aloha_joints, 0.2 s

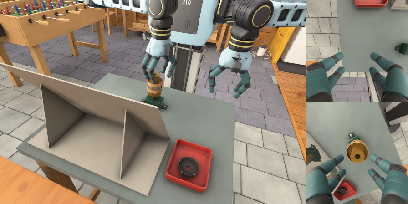R joints 100 6 -92 88 -80 90 108, 414 60 153, -1 0 -100, -90 44 0, 55, tips 19 -36 131, 19 36 131, -19 34 131, -19 -34 131. L joints 120 74 -113 125 -80 91 -35, 385 283 153, 0 0 -100, 10 -100 0, 56, tips 19 36 131, 19 -37 131, -19 -36 131, -19 37 131. Torso joints 655. Base. Camera 900 278 458, -70 -34 -63, -46 89 3
[2.101, 1.300, -1.967, 2.183, -1.398, 1.584, -0.616, 0.51, 0.019, 0.036, 0.131, 0.019, -0.037, 0.131, -0.019, -0.036, 0.131, -0.019, 0.037, 0.131, 1.746, 0.110, -1.599, 1.541, -1.393, 1.569, 1.879, 0.49, 0.019, -0.036, 0.131, 0.019, 0.036, 0.131, -0.019, 0.034, 0.131, -0.019, -0.034, 0.131, 0.655, 0.000, 0.000, 0.000]

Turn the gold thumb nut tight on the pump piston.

[2.102, 1.299, -1.967, 2.184, -1.398, 1.584, -0.615, 0.51, 0.019, 0.036, 0.131, 0.019, -0.037, 0.131, -0.019, -0.037, 0.131, -0.019, 0.037, 0.131, 1.808, 0.158, -1.538, 1.580, -1.331, 1.641, 1.877, 0.62, 0.019, -0.043, 0.131, 0.019, 0.043, 0.131, -0.019, 0.043, 0.131, -0.019, -0.043, 0.131, 0.655, 0.000, 0.000, 0.000]
